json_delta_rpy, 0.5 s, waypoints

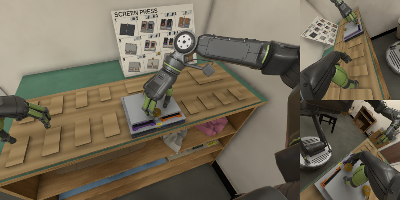R 401 -162 76, 0 0 -100, -35 94 0, 45, tips 15 17 124, 24 78 126, 6 77 125, -10 40 66, -21 40 59. L 419 222 106, 0 0 -100, -35 93 0, 70, tips 15 -5 125, 24 -89 125, 6 -90 125, -10 -40 66, -22 -39 59. Base. Head -19 46. Camera 97 -25 464, 66 -23 -72, -32 -95 0

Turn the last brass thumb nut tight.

{"right": {"position": {"x": 14.3, "y": 2.2, "z": 0.2}, "rotation": {"roll": -0.3, "pitch": 0.4, "yaw": -0.6}, "grip": 0.44, "thumb": {"thumb_x": 0.0, "thumb_y": 0.1, "thumb_z": 0.0}, "index": {"index_x": -0.9, "index_y": -6.2, "index_z": -1.1}, "middle": {"middle_x": 0.0, "middle_y": -2.0, "middle_z": -0.6}, "ring": {"ring_x": 0.0, "ring_y": -0.1, "ring_z": 0.0}, "little": {"little_x": 0.2, "little_y": 0.0, "little_z": 0.0}}, "left": {"position": {"x": -0.1, "y": -1.0, "z": 0.2}, "thumb": {"thumb_x": 0.2, "thumb_y": -0.3, "thumb_z": -0.3}, "index": {"index_x": 0.1, "index_y": -0.3, "index_z": 0.0}, "middle": {"middle_x": 0.1, "middle_y": -0.3, "middle_z": 0.0}, "ring": {"ring_x": 0.0, "ring_y": -0.1, "ring_z": -0.4}, "little": {"little_x": 0.2, "little_y": 0.0, "little_z": 0.0}}, "base": {"forward": 0.0, "left": -0.2, "turn_left": 0.0}}
